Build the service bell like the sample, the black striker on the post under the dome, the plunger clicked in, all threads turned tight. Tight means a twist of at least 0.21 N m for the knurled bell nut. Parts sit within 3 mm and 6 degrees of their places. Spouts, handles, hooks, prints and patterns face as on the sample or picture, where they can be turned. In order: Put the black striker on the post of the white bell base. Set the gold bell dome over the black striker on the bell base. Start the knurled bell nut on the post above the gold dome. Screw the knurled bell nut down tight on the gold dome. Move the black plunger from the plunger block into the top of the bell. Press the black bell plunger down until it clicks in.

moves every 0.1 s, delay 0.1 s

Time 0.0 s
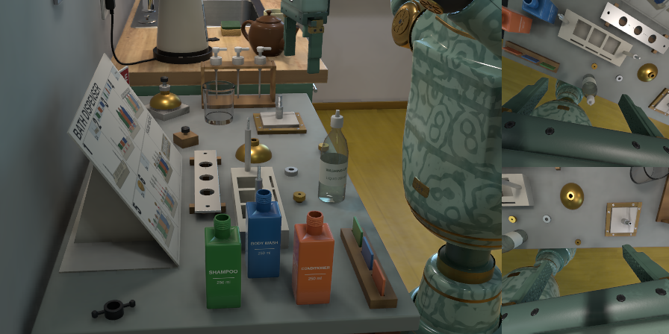C525 R529587622499600501472499596110e587533667 L524581534499600501471499596110e570535478

hold
B501501497
B502502488
B503504475
B505507462
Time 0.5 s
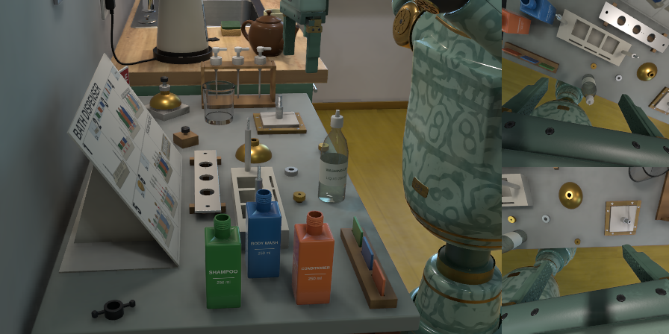C525 R530587623499600501474499597110e588533667 L523581535499600501473499596110e568535479

B508509451
B509510442
B510511435
R500500500 B512513428
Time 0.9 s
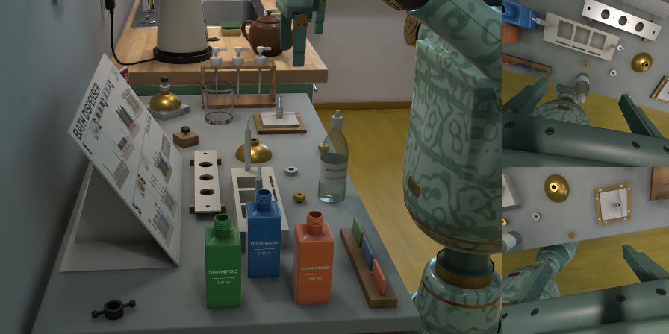C525 R540587633499600501489499599110e602533667 L520581547500600501488499599110e557535483

B512514424
B512514422
L501499499 B512513422
B512513425
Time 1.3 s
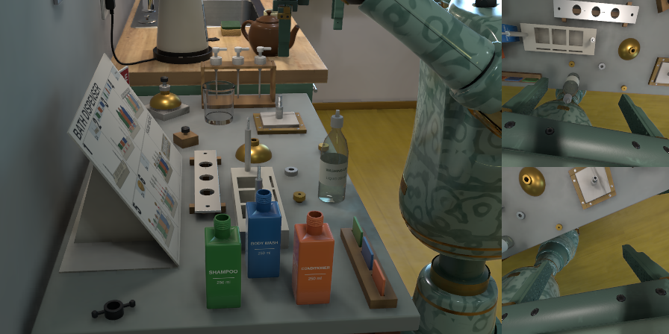C525 R557587643499600501512499599110e625533662 L518581564500600501511499599110e540535493

B511512430
B510511436
B509510445
B507508455
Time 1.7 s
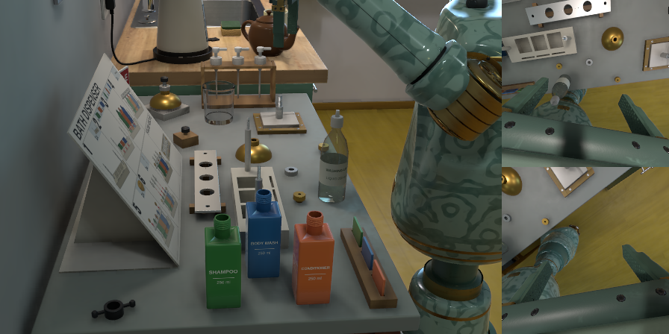C525 R574587649499600501532499595110e645533654 L520581579500600501531499595110e527535506

B505506466
B503504479
hold
hold
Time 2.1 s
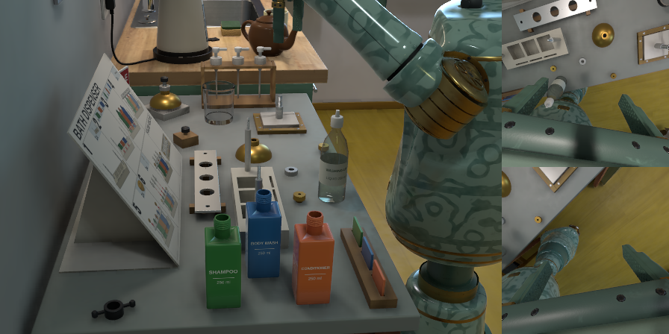C525 R582587651500600501540499592110e654533648 L522581586500600501539499592110e521535514

hold
hold
L497502494500499500460
L493504486500498500460
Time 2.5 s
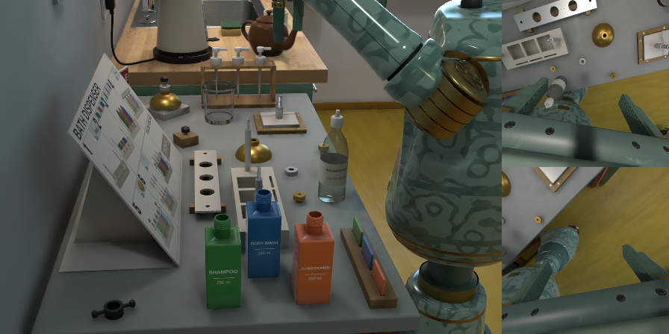C525 R582587650500600501540499592110e654533648 L521581586500600501539499592108e521535514

L486507474500496500460
L480510464500494500480
L476513457500493500500
L475514455500492500500
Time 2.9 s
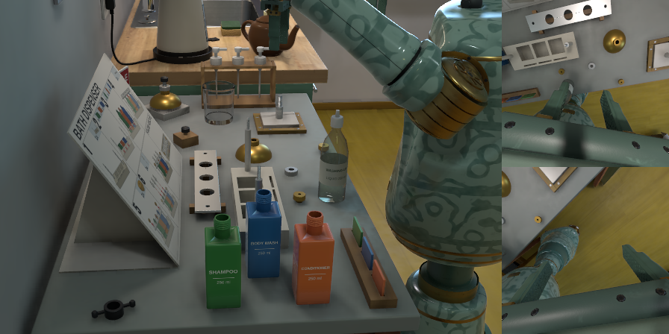C525 R581587650500600501540499592110e654533648 L515585574500600501532499595050e516536504

L475514454500492500500
L476514454499492500500
L475514454499493500500
L475513454499493500500
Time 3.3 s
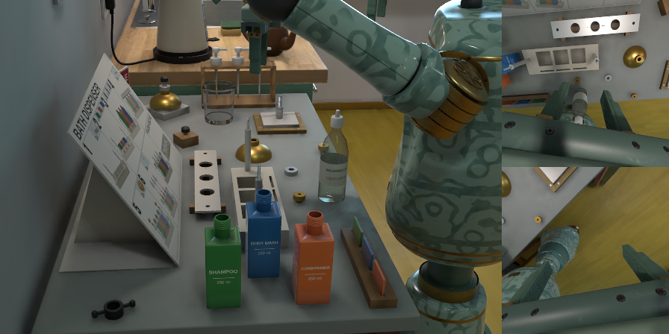C525 R581587650500600501540499592110e654533648 L504592554500600501521499598050e510540484

L475513454499493500500
L475514454499492500500
L475514455500492500500
L475513455500492500500
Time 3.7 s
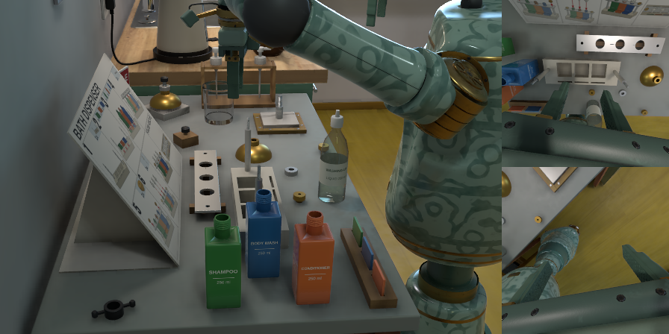C525 R581587650500600501540499592110e654533648 L492598535500600501510499599050e509545466

L475513454499492500500
L475514454499493500500
L475514454499493500500
L475514454499492501500
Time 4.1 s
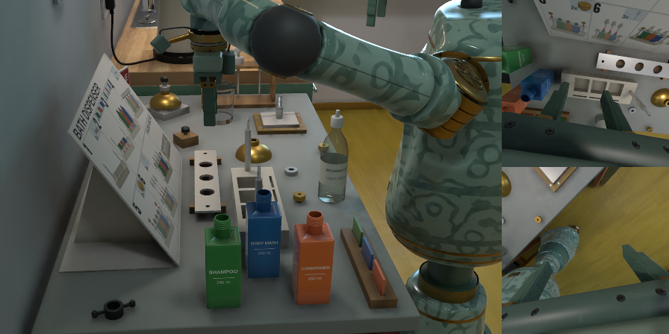C525 R581587650500600501540499592110e654533648 L481604515500600501499499600050e511551451

L475514455500492501500
L474514455500492500500
L474514454499492500500
L475514454499493500500
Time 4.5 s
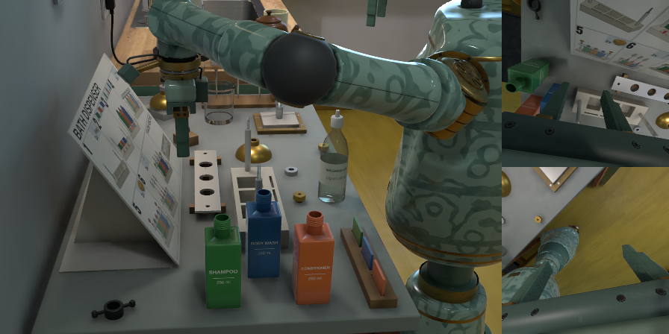C525 R582587650500600501540499592110e654533648 L470610496500600501487499599050e515557440

L475514455499493501500
L474514455499492501500
L475516455500492501500
L475518456500493500500
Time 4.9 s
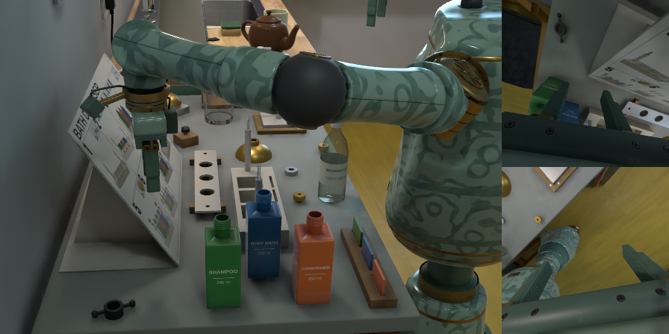C525 R582587650500600501540499592110e654533648 L459617476500600501476499597050e518562435

L477523459499493500500
L478529462499492501500
L481536468500492501500
L485542474500493501500
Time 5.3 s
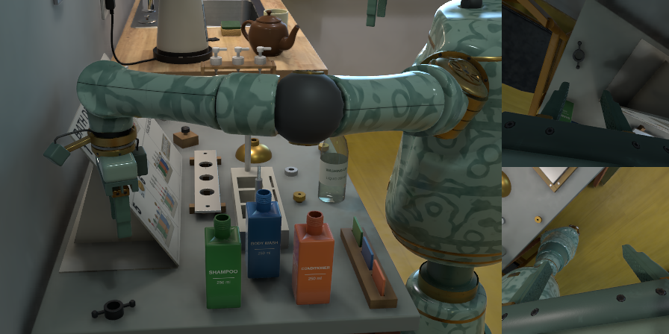C525 R581587650500600501540499592110e654533648 L450628459500600501465499594050e517567434

L489546482499493501500
L493544490500493501500
L497533496500495501500
L499521500500497501500
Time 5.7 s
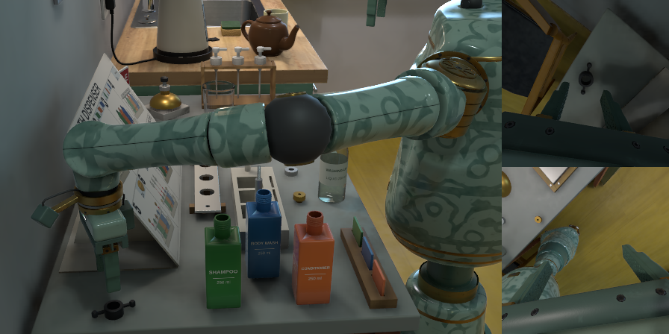C525 R581587650500600501540499592110e654533648 L446647452500600501456499590050e514575435

L499509502
L500503501
L500500500500500500500
hold
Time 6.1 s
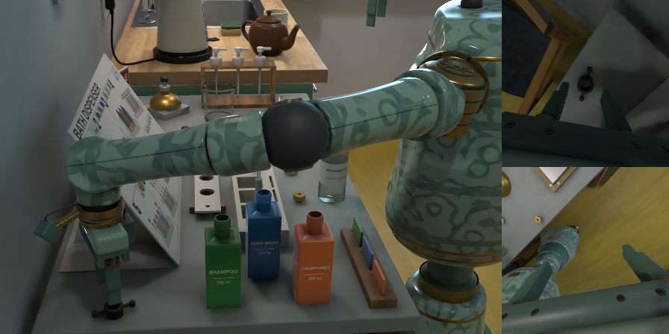C525 R581587650500600501540499592110e654533648 L445651452499600501454499589050e514577436

hold
L501506502e499498502
L502512503
L503518503500501500500
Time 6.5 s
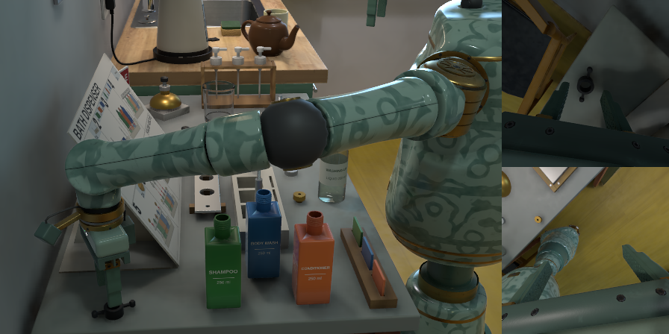C525 R582587650500600501540499592110e654533648 L446652452500600501454499589050e513577437

L503522502
L502518501
L500511500
L500505500
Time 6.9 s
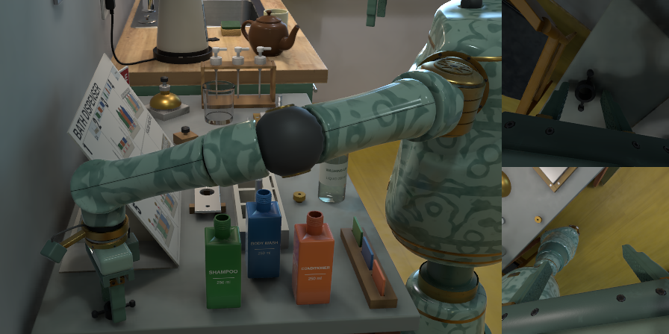C525 R581587650500600501540499592110e654533648 L446660453500600500455500589050e512580438

hold
hold
L500499500500500500460
L500499500500500500460
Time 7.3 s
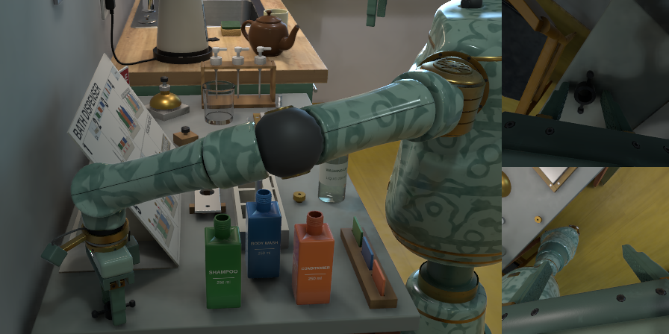C525 R581587650500600501540499592110e654533648 L446661453500600501455499589045e512581438

L501499500500500500470
hold
hold
hold
R505503500 L500493500
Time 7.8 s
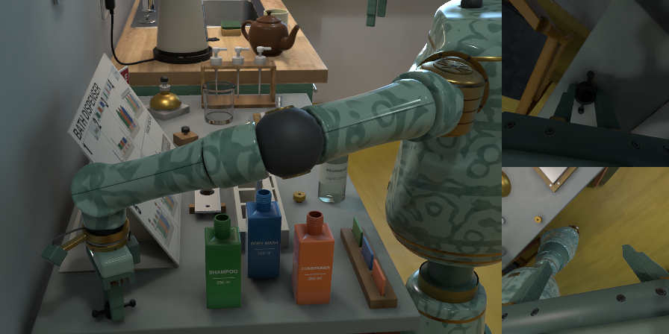C525 R581587650500600501540499592110e654533648 L446661453500600500455499589029e512580438

R512507500 L500484500
R523513501 L500469500
R532518501 L501457500
R536521500 L501449503
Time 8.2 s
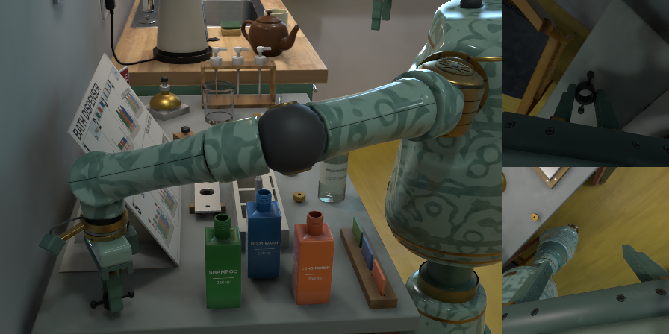C525 R586590651500600501540499592110e660537648 L446654453499600501455499589029e513578436

R534520500 L502448507
R526516500 L505450514
R516510500e515510493 L508455523
R508504500 L512463534
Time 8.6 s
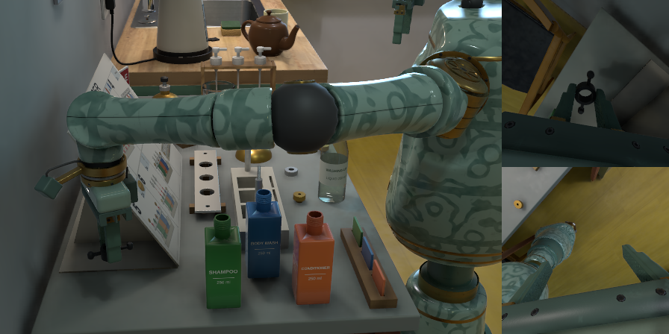C525 R600599650499600501540500592110e673545644 L447633456499600501455499589029e516569434

L514471542
L516480546
R500500500 L517487548
L518492551500500500500
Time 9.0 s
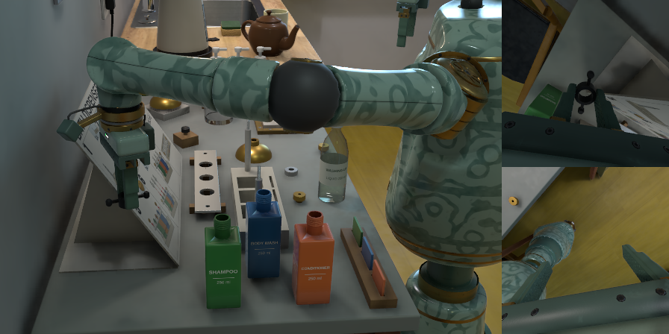C525 R602600650500600501540499592110e674546643 L453620473499600500455500589029e516563436

L518495552e491491517
L518496552e490490520
L518497551
L518500551
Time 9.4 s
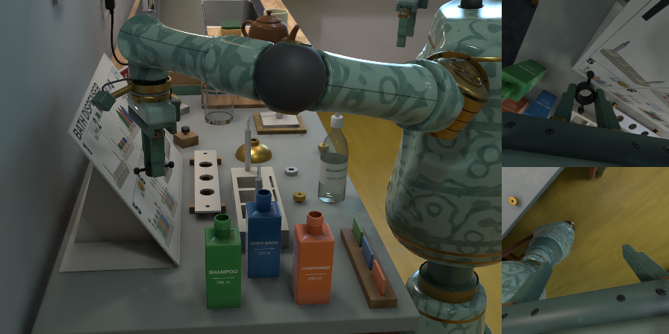C525 R602600650500600501540499591110e674546643 L461617494499600500455500589029e512560444

L518503550
L517511549
L516520545
L513530536
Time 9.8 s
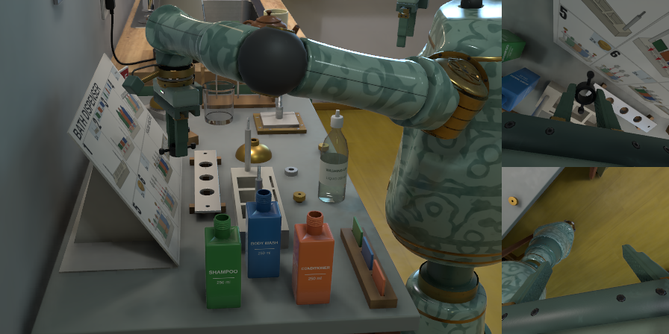C525 R602600650500600501540499592110e674546643 L469618516500600499455500589029e507558455

L509536524
L504531512
L501521504501500500500
L501510500
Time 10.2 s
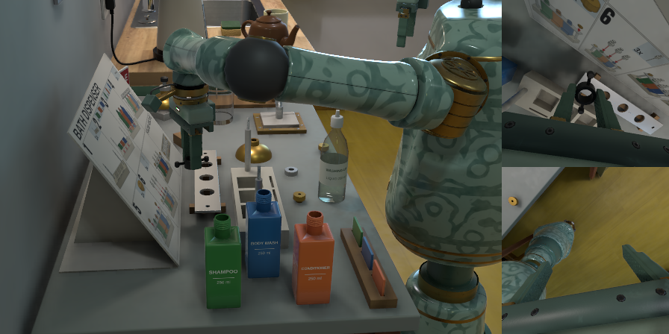C525 R602600651500600501540499592110e674546643 L473632527500600500455500589029e502564463

hold
hold
hold
B501498500
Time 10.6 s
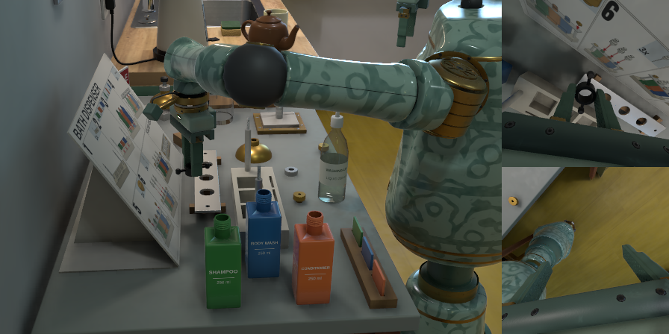C525 R602600650500600501540499591110e674546643 L473634527500600500455500589029e502566463

B502492502
B505483505
B508473508
L500499503 B511464510
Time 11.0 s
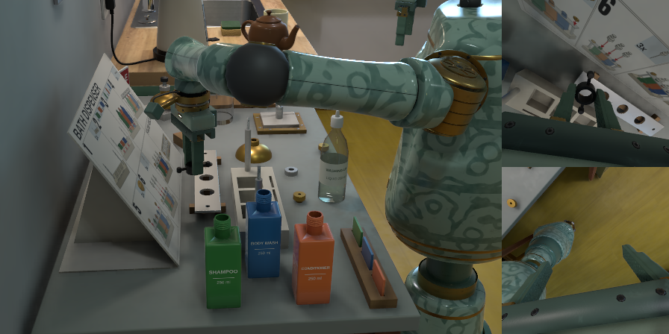C525 R601599655500600501539499592110e674546647 L473634530500600501454499589029e503566466

B513457512
B515451514
B517445515
B518441516
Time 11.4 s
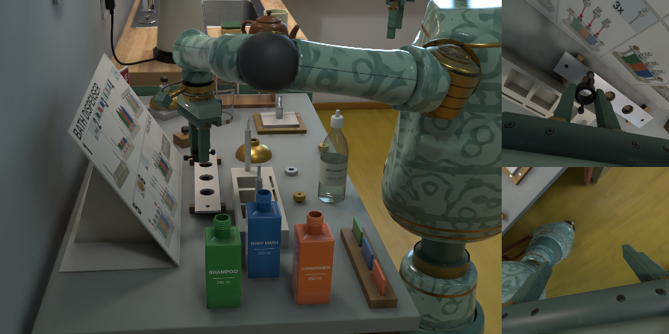C525 R599600674500600501536499593110e672546667 L476634545500600500451500587029e507566480

B519438517
B519438518
B519438518
B518440517
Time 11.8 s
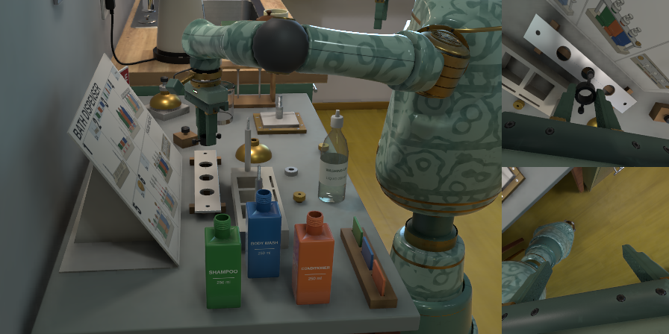C525 R595600702500600501531499595110e668546698 L478634567500600500447500585029e513566503

B517443516
B516447515
B515453513
B512460511
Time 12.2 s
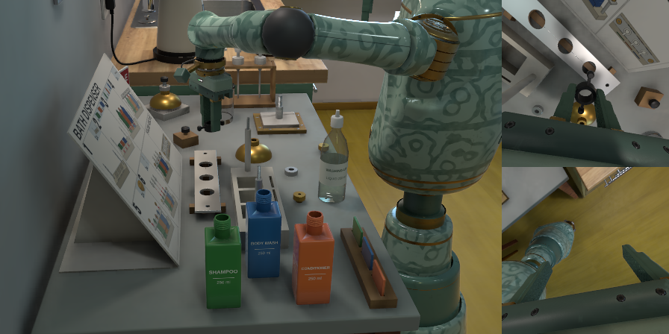C525 R589600726500600501527499596110e662546726 L479634585500600500443500582029e517566523

B510467509
B507476506
B504486504
hold
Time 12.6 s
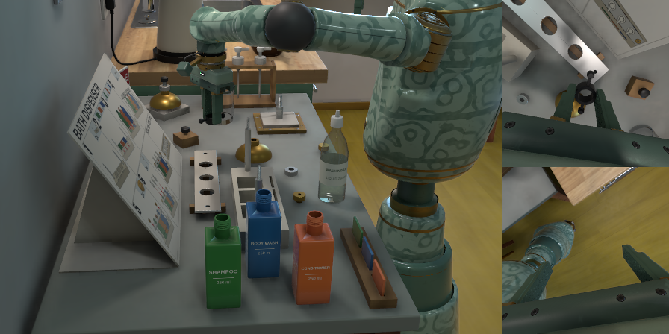C525 R586600739500600501524500597110e659546742 L479634596500600500441500581029e519566536

hold
hold
hold
hold
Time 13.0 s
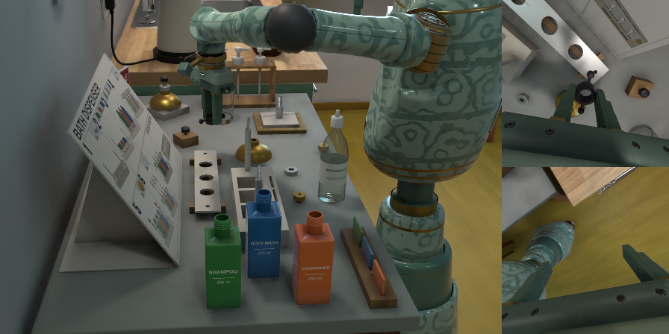C525 R586600738500600501524499597110e658546744 L479634595500600500441500580029e519566537

hold
hold
L501500500
L504500505500498500500
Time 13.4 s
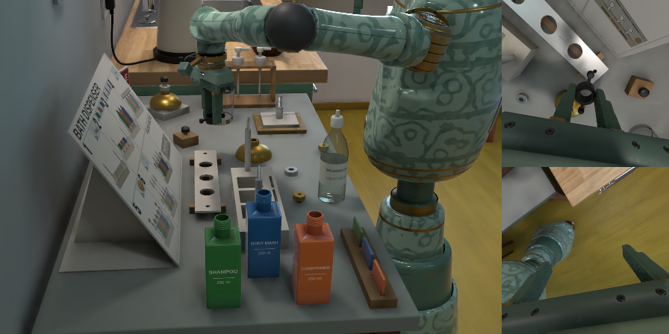C525 R586600739500600501524499597110e658546744 L479634595500600500441500580029e519566537

L508499512500495500500
L515499522500490500500
L521500531500486500500
L525500536500483500500
